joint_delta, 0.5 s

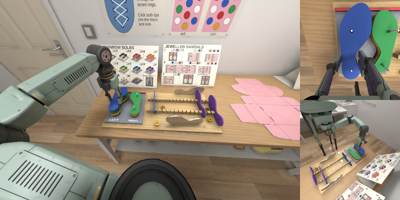R joints -84 106 78 106 71 96 -23, 635 224 97, 1 0 -100, -1 -100 0, 46. Torso joints 583. Base. Head 3 45. Camera 237 4 496, 71 4 -71, 5 -100 0

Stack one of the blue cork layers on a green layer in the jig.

R500484509510517494495491 B500500500
